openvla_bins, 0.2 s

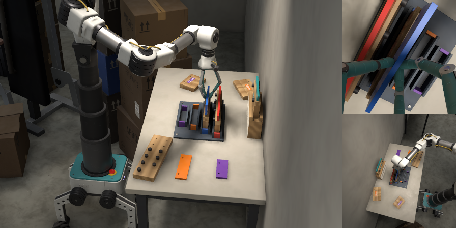R 163 -83 2287, 0 88 48, -99 -6 10, 4, tips 0 -14 199, 5 3 199, -4 3 199. Base. Camera 1381, 0 -82 -57

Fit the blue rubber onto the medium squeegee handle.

128 129 130 128 128 128 2 128 128 128 128 128 128 128 128 128 128 128 128
